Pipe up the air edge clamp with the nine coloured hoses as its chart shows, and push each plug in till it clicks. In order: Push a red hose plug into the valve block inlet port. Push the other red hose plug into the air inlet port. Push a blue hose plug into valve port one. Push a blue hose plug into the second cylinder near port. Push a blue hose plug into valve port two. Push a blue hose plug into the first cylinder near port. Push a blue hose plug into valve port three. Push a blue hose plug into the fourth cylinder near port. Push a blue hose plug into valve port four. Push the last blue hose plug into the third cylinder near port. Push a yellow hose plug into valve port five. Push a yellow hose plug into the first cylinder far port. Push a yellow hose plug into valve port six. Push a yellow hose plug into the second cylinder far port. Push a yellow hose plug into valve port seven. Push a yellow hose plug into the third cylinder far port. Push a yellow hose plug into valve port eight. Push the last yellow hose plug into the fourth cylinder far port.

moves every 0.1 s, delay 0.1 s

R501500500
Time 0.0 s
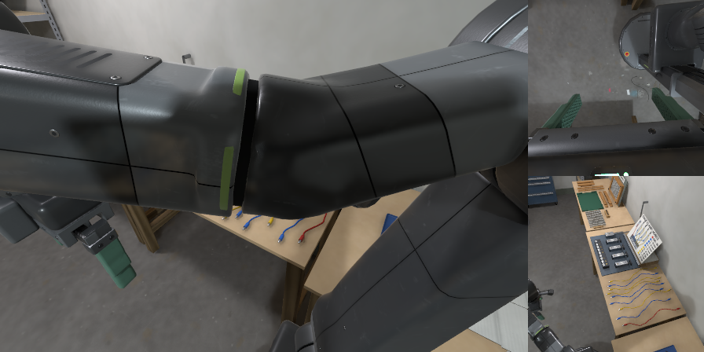C538 R447568294500600500588500452110e538512278 E529538

B500502500
B500506500
B501513499
B501520499
B501526499
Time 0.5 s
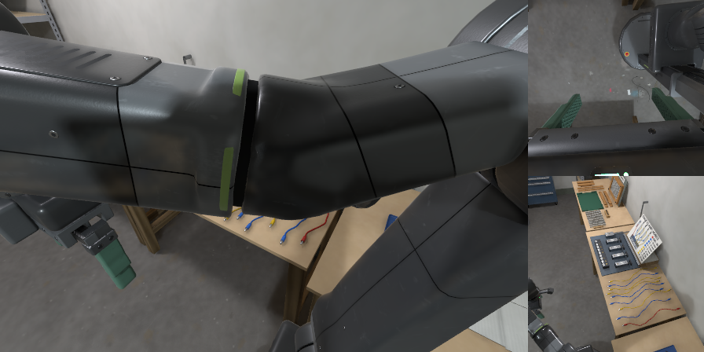C538 R447568294500600500588500452110e538512279 E529538

B502532499
B502538499
B502544498
B503549498
B503553498
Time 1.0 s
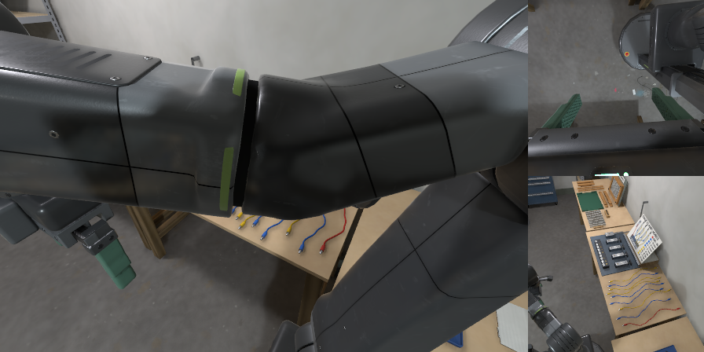C538 R447568294500600500588500452110e538512279 E529538

B503557498
B503562497
B504566497
R500500502 B504568497
B504570498
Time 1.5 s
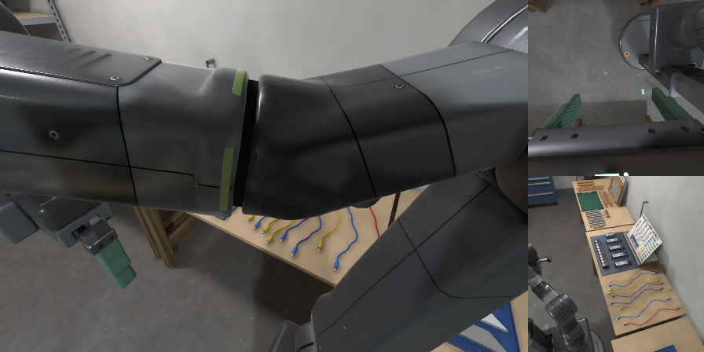C538 R447568294500600500588500452110e541512276 E529538

B504572497
B504574497
B504574497
B504574497
B504573497
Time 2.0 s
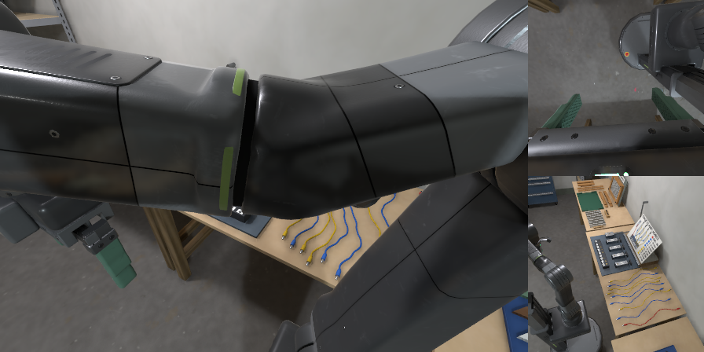C538 R447568294500600500588500452110e538512278 E529538

B504573497
B504571497
B504568498
B503565498
B503562497
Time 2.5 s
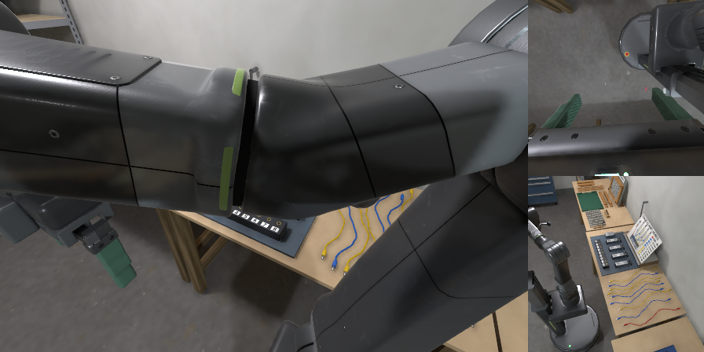C538 R447568294500600500588500452110e541512276 E529538

B503559497
B503554498
B503549498
B502544498
B502539499
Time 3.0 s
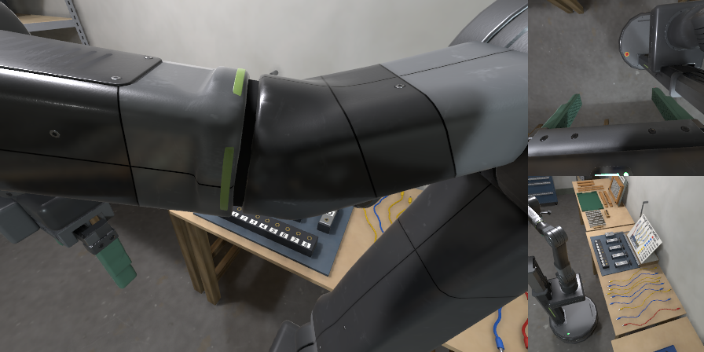C538 R447568294500600500588500452110e540512277 E529538

B502533499
B502527499
B501520499
B500514500
B500507500
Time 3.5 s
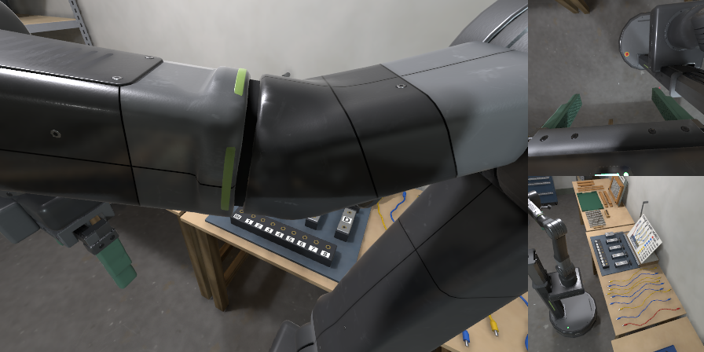C538 R447568294500600500588500452110e539512278 E529538

hold
hold
E498501
E481511
E452528
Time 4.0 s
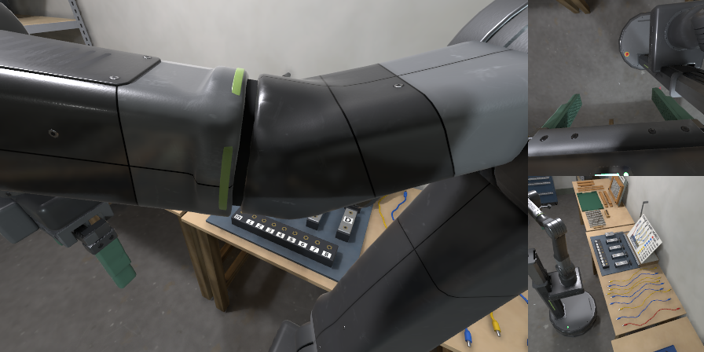C539 R444568292500600500590500455110e536511280 E527539

E422547
E404557
E407556
E431541
hold
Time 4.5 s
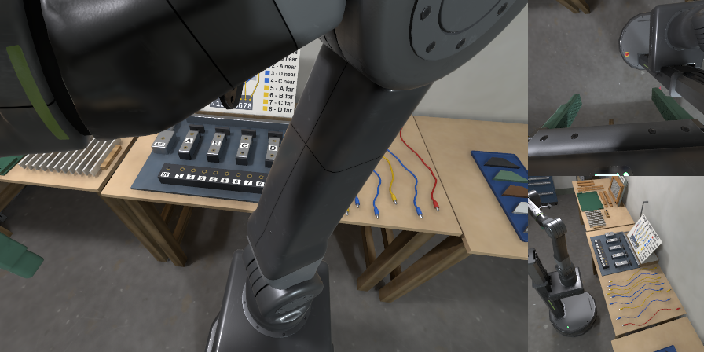C554 R422562266500600500600500497110e511506293 E502554

hold
hold
hold
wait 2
R501500503500500500460
R500503514500500500460
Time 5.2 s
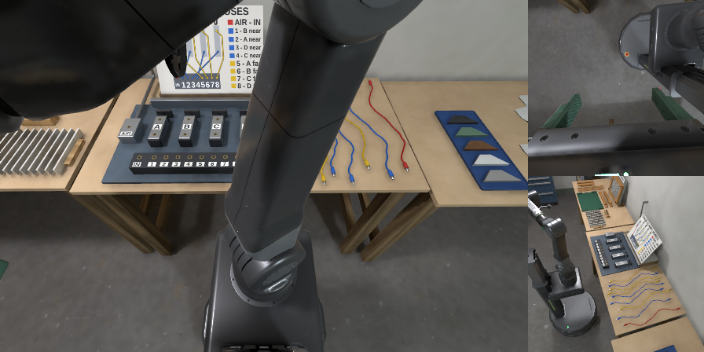C555 R421562264500600500600500501110e509506294 E500555

R498506527499500500460
R497510540
R496512549
R496513554500500500500
R497513555500500500460
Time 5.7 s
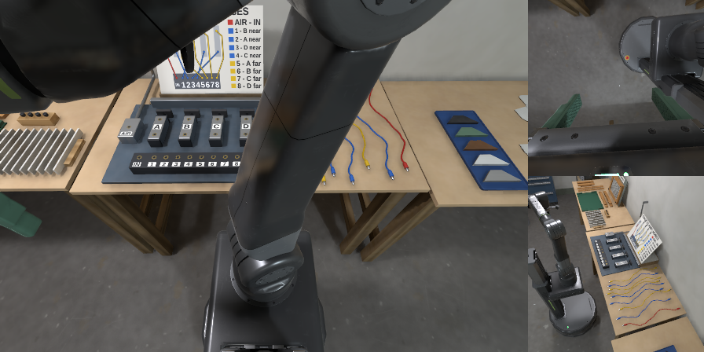C555 R419567282500600498600500501093e511506292 E500555

R500513555500500500460
R504513555500500501462
R508514554
R511514553500500500500
R515514553
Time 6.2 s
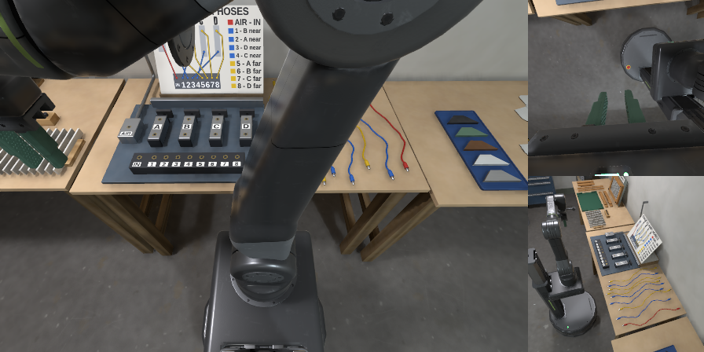C555 R421575313500600496600500501026e509506287 E500555

R519513552500500500500
R523513550
R525513549500500500500
R529513547
R532513545
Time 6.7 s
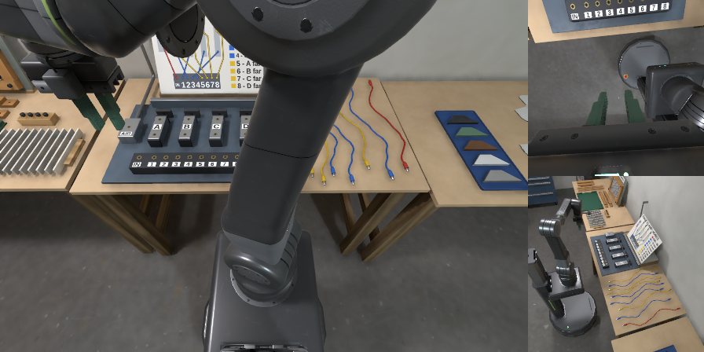C555 R432582337500600495600500501026e505505286 E500555

R535513542500500500500
R538513539
R541513537500500499500
R543513534500499499500
R545513531
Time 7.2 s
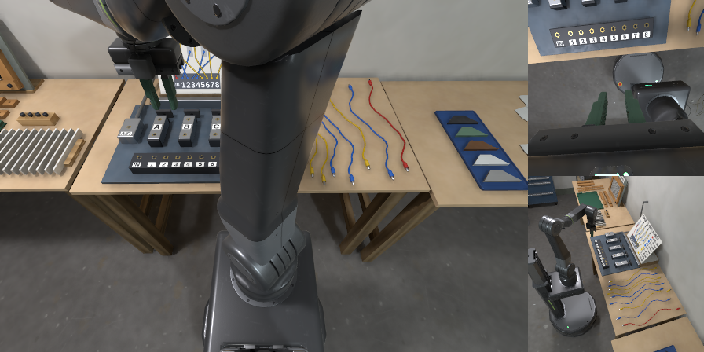C555 R452589358499600493600501501026e500505288 E500555

R547513528500500499500
R550513524
R551513522500500499500
R552513518
R553513514499500499500
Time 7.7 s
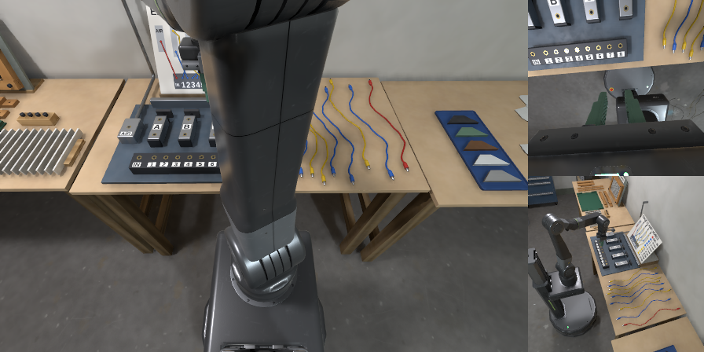C555 R477596372499600492600501501026e498505292 E500555

R554512510
R554512507
R554513504500500499500
R554513501499500499500
R553512500
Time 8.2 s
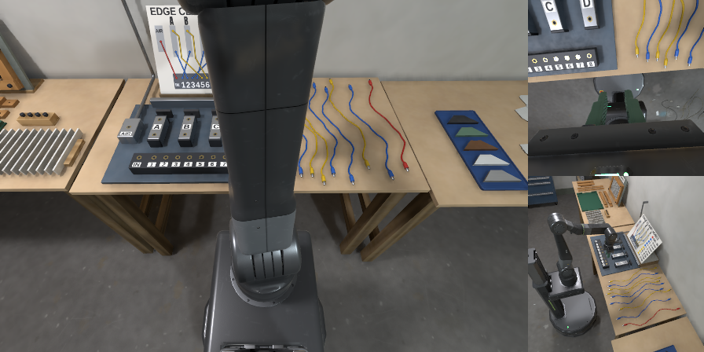C555 R508603376499600490600501501026e499506298 E500555

R550511500
R541509500
R531507500
R518503500499499499500
hold
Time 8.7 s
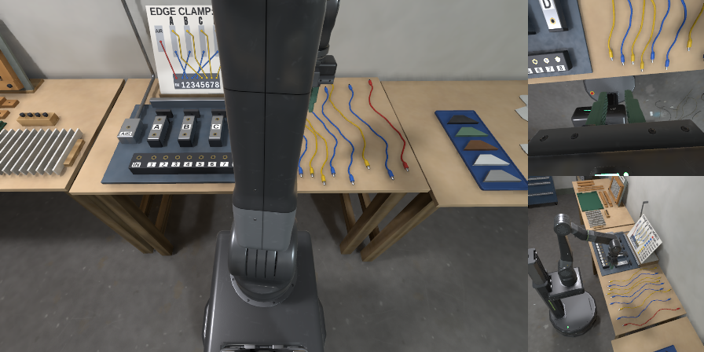C555 R528608376500599489600501501026e501506305 E500555

hold
hold
hold
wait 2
R499499499
hold
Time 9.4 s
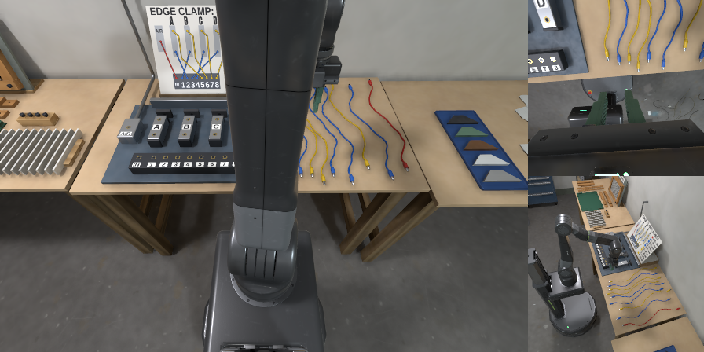C555 R528608376500599489600500502026e501506305 E500555

hold
hold
R512506500498500500500
R525512501495499500500
R538518502493498499500
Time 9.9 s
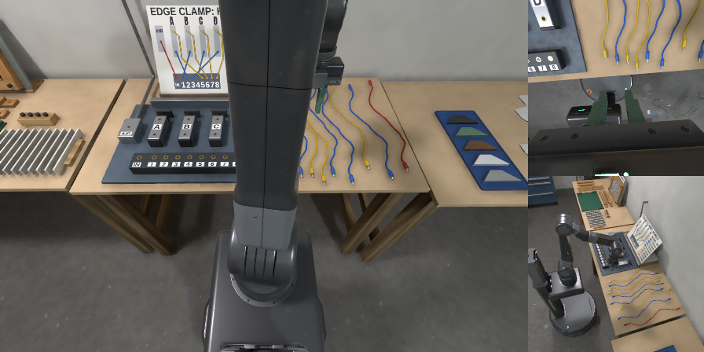C555 R533610376500599486600500502026e503507309 E500555

R545521502491498499500
R549523502490498499500
R550524501490498499500
R550523501490498498500
R550523501490497498500
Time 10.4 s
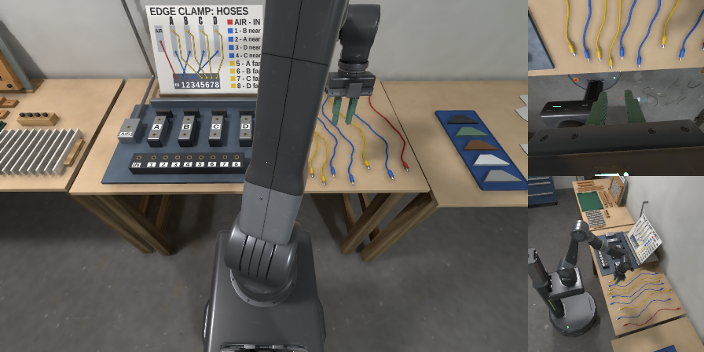C555 R561624377503594467600499507026e515515331 E500555

R550523501490497498500
R550523502490498499500
R550522502490498499500
R550523501490497498500
R549523501490497498500
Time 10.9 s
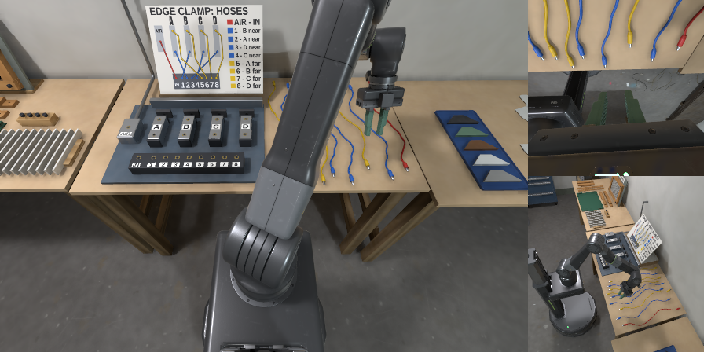C555 R588636379506586450599500511026e533531350 E500555

R548523502490498498500
R549524502490498498500
R548525502490497498500
R547526502491497498500
R545526502491497498500
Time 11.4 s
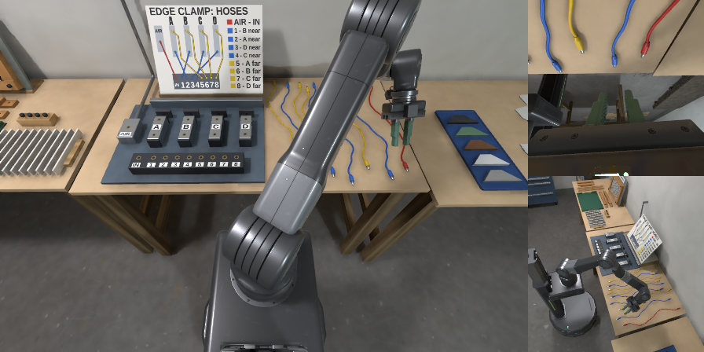C555 R614650380510575435599500515026e550555363 E500555

R537528501493498499500
R526529500495499499500
R513526500497499499500
R503521500
R499511500
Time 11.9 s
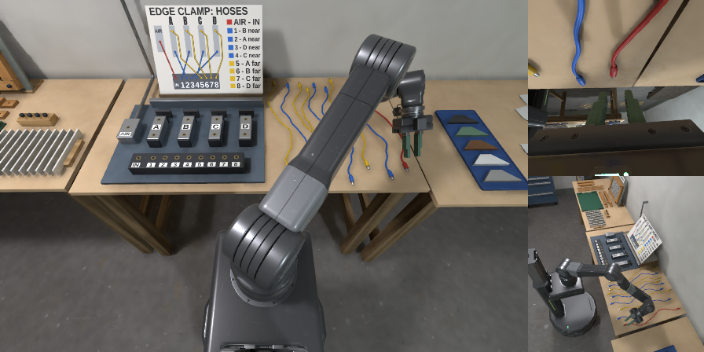C555 R624664381512570430599500517026e559574368 E500555

R499503499
hold
hold
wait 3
R498498499
hold
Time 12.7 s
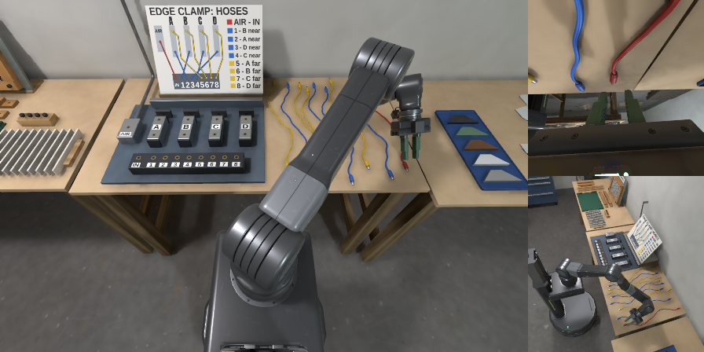C555 R624664381512571430599500517026e559574369 E500555

hold
hold
R499504498500503500500
R499508497500507500500
R499512497500510500500
R499513497500510500500
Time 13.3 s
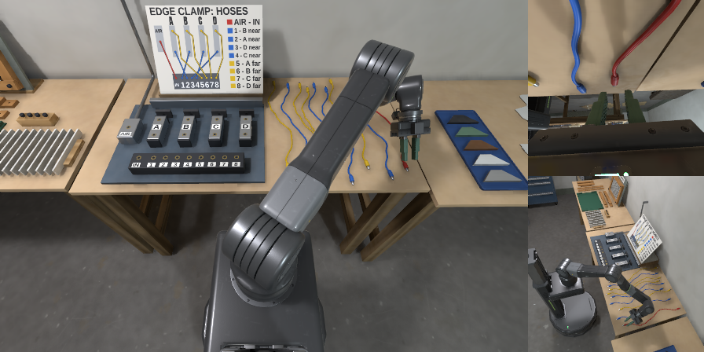C555 R624667380506571429600500508026e561578369 E500555

R499513497500507500500
R499512498
R499508499
hold
hold
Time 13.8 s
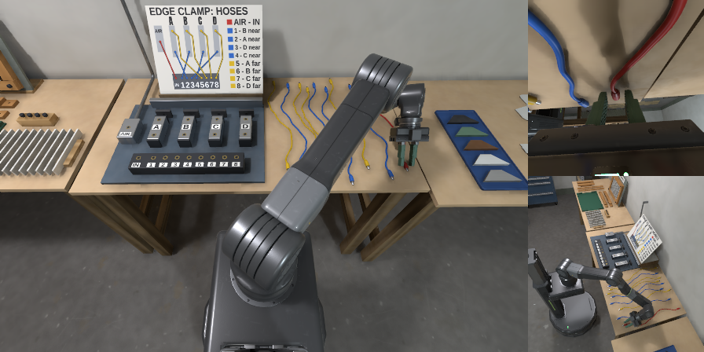C555 R624673379501571429600500502026e563583369 E500555

R499499499501501500474
hold
R499499499500500500500
hold
hold
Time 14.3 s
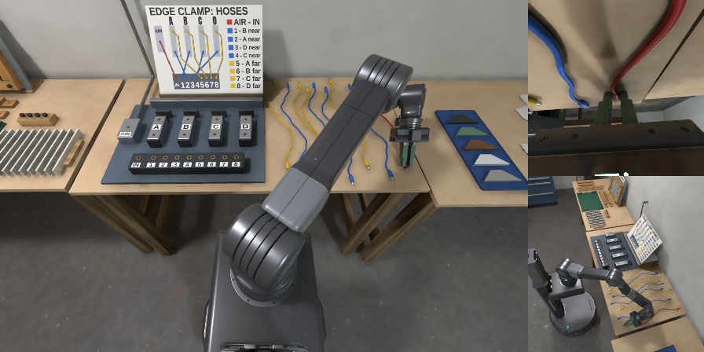C555 R623673380501571429600500501012e563583369 E500555

hold
R499485499
R497471499
R485462499504497502500
R471460499507494506500
R460460499509493508500
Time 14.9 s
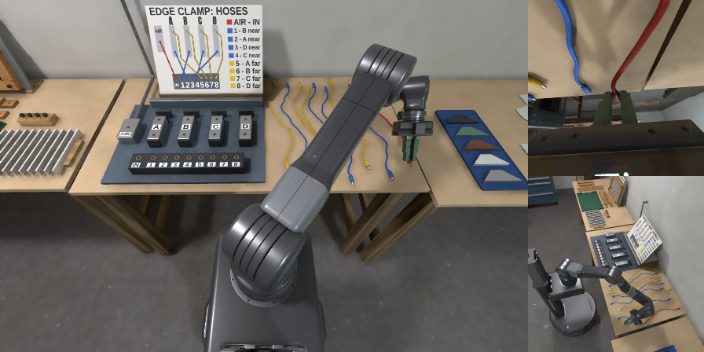C555 R619661379501573432600503505012e558567366 E500555

R456464499510492509500
R454466499511491510500
R452467499511491510500
R452467499511491510500
R452468499512491510500
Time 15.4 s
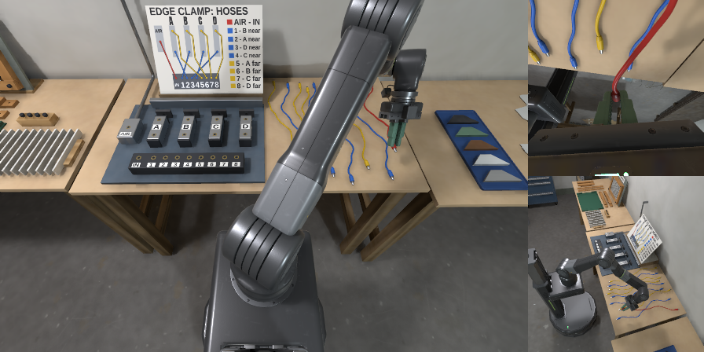C555 R596642379498585447596516523012e541539354 E500555

R451469499512491511500
R450469498512491511500
R449470498512490511500
R448472498512490511500
R448475498513490511500
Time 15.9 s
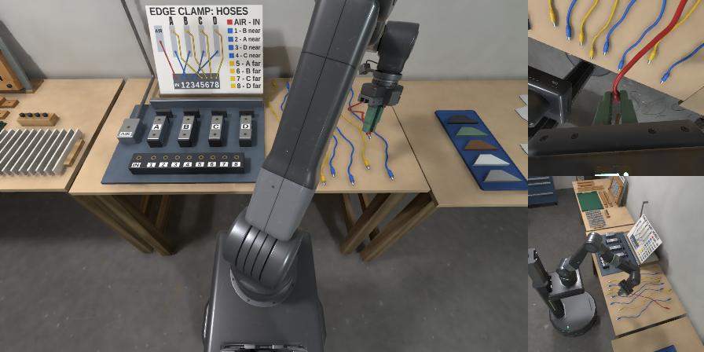C555 R570626379489593466586527544012e524520337 E500555

R447477498513490512500
R446479497513489512500
R447482497513489511500
R447486497513490511500
R446490497513490512500
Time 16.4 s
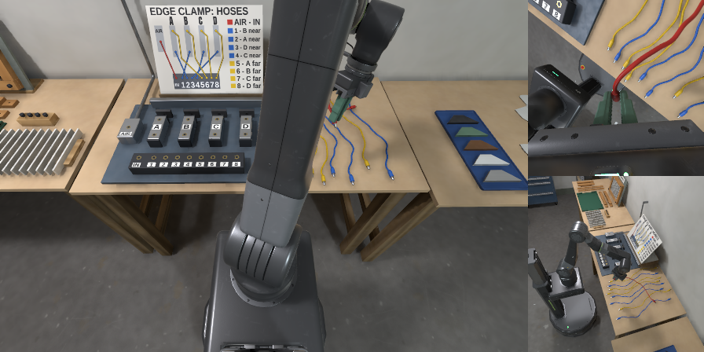C555 R542616377475596485569529566012e511510319 E500555

R446494497513489512500
R446498497513489512500
R445502497513489512500
R445506497513490511500
R445511497513490511500
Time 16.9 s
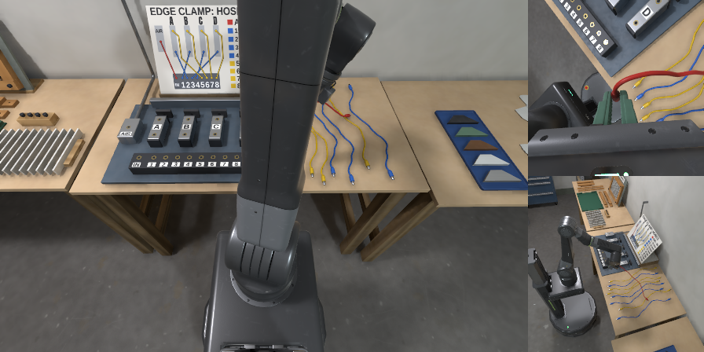C555 R510615375455589501547523585012e504507307 E500555

R445514496512490511500
R444515497512490511500
R444516498511491510500
R444516498510492509500
R444515499509493508500
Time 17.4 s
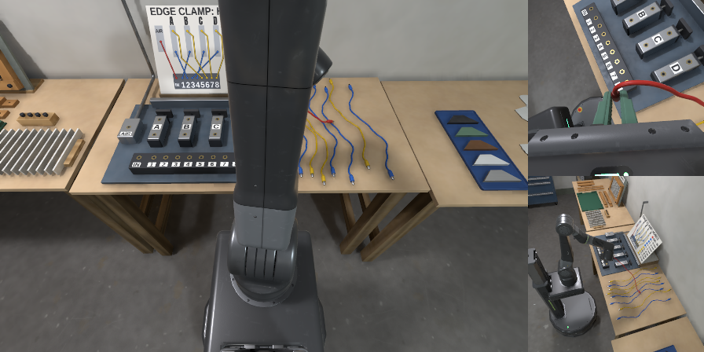C555 R484623374440580508529512595012e501507308 E500555

R444514500508493507500
R443513501507494507500
R443512502506496506500
R444511502505497504500
R444510503504497503500
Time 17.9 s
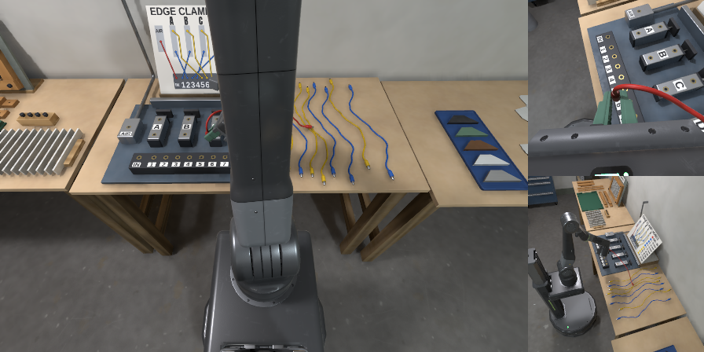C555 R451631373430571511518502598012e494509316 E500555

R443509504
R443509505501499502500
R443509504
R444509505
R444510505
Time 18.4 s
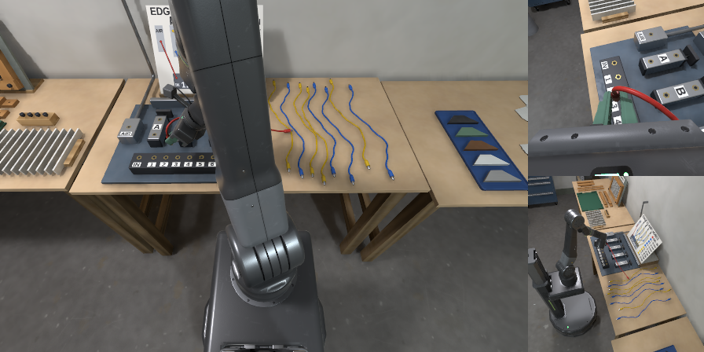C555 R421636375429569512516500599012e480513324 E500555

R445513506
R447516506
R457522506
R470527505
R483527505
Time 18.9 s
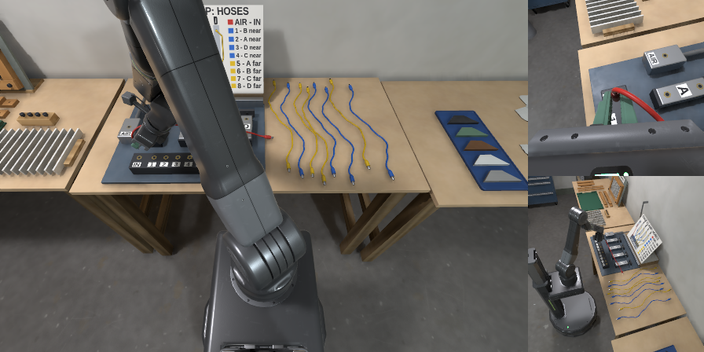C555 R397646378429569512516500599012e464522334 E500555

R492522503
R498513502
hold
hold
hold
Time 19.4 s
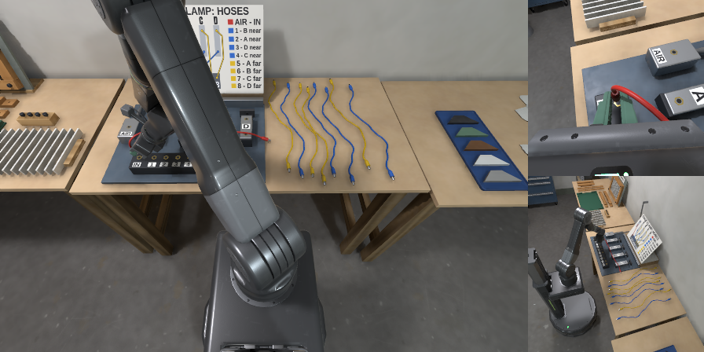C555 R394653379428569512516500599012e460527339 E500555

hold
R501499499
R502499499
hold
R502499499
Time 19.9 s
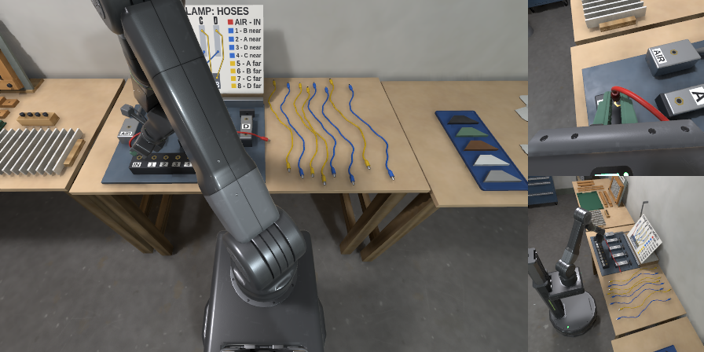C555 R394653379428569512516500599012e460527339 E500555

hold
hold
hold
hold
R501503500
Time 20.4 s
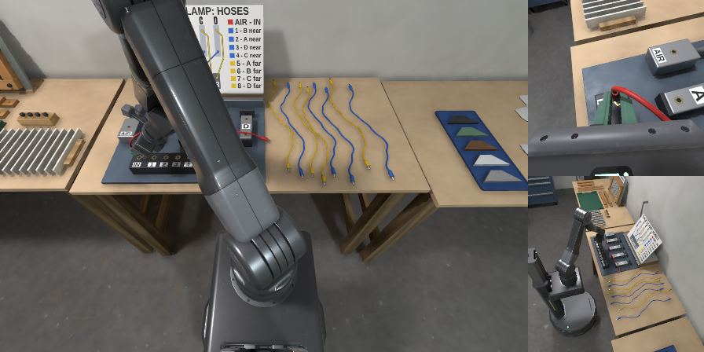C555 R395653379428569512516500599012e460527339 E500555

R501507501
R501510501
R502510500
hold
R501501499
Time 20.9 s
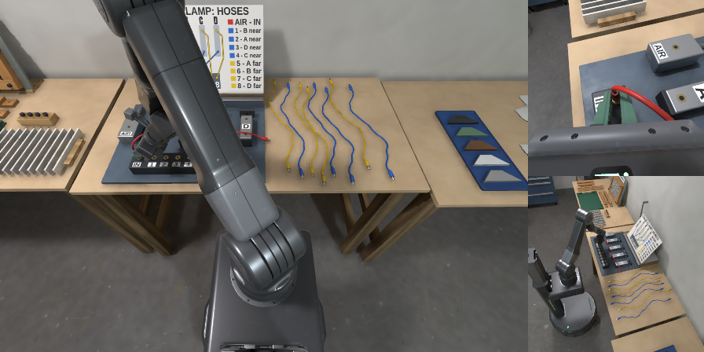C555 R395657380428569512516500599012e459529342 E500555

hold
hold
R501501499
R501504499
R501507499
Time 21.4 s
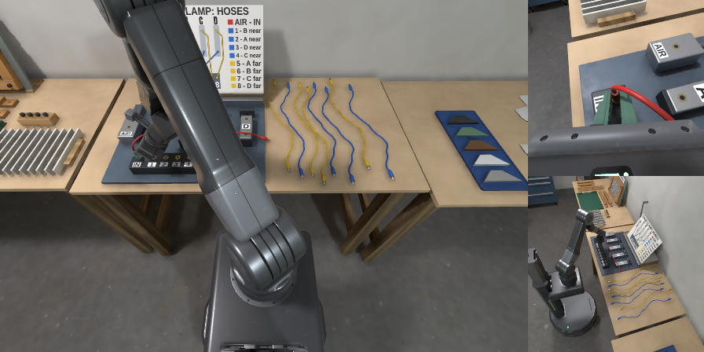C555 R395657380428568512516500599012e458530343 E500555

R501508499
R501508499
R501510499
R501509499
R501508499
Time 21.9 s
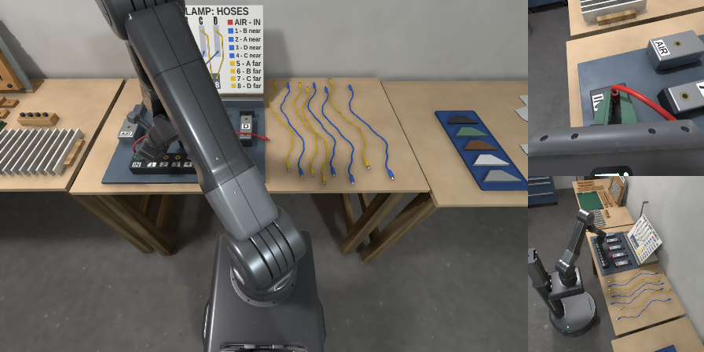C555 R394659380427568512516500599012e457531345 E500555

hold
hold
R501507499
R502503499
R502499499
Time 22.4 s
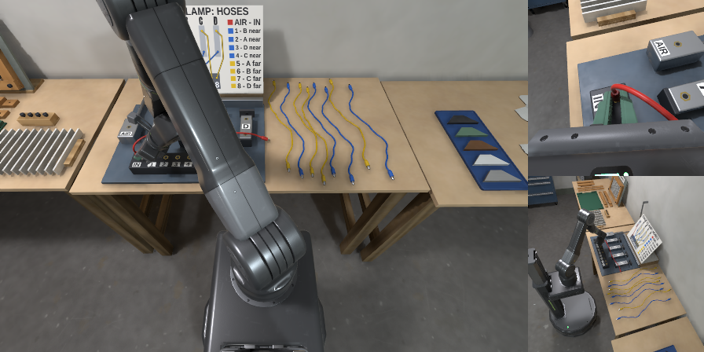C555 R394659380427568512516500599012e458531345 E500555

R502498499500500498500
hold
hold
R501498499500500500515
R501499499500500500514
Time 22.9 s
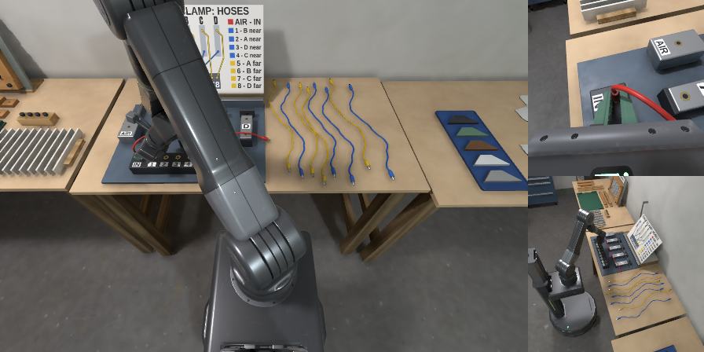C555 R395659380429569512516500599012e458531343 E500555

hold
hold
hold
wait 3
R511490498
R521480496
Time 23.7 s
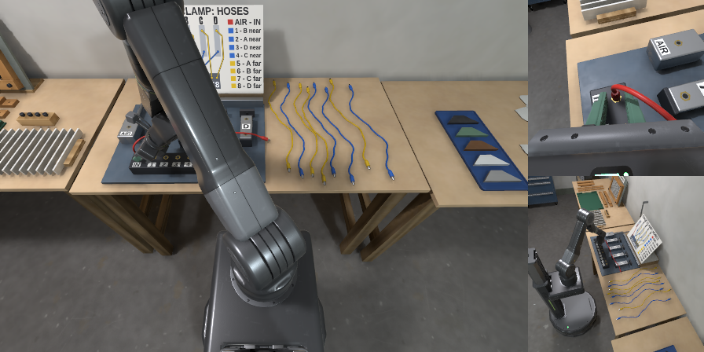C555 R396658379429569512516500599026e459529342 E500555

R530469494500499497500
R534465494500498494500
R537473494501497489500
R540486495501497484500
R539494497501496481500
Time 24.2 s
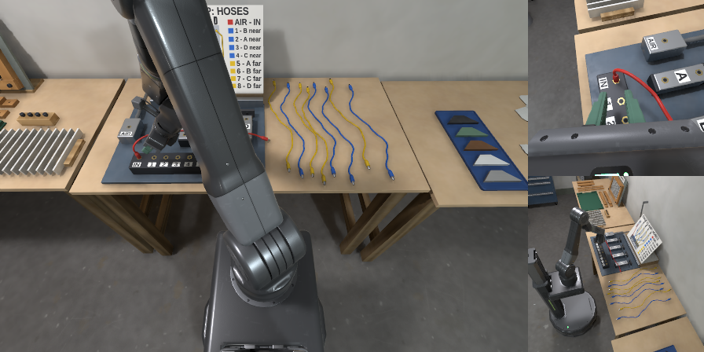C555 R414644377439579510512497599026e471517328 E500555

R539497499502496481500
R538499499502496481500
R538501499501496480500
R537501499501495480500
R537502499502495480500
